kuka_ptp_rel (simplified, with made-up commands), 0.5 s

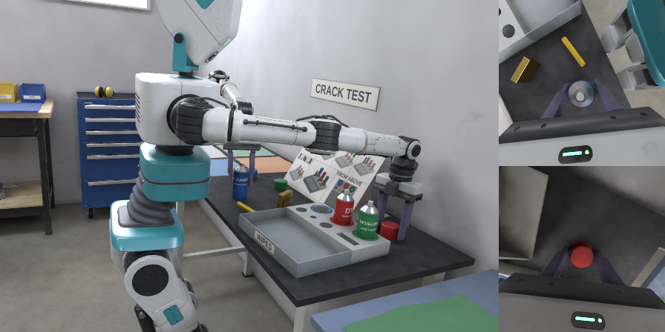R joints 88 21 -102 30 -80 82 -8, 643 -306 19, 0 0 -100, 29 -96 0, 65. L joints 103 41 -108 134 -86 58 -13, 287 59 62, -6 -30 -95, -97 22 -1, 60. Torso joints 358. Base. Camera -149 -1114 489, 35 89 -28, 94 -35 8

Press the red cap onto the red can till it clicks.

R: PTP_REL {A1 -0.01, A2 -0.02, A3 0.00, A4 -0.05, A5 0.01, A6 0.00, A7 -0.03}
R: GRIP(47.7)
L: GRIP(46.4)
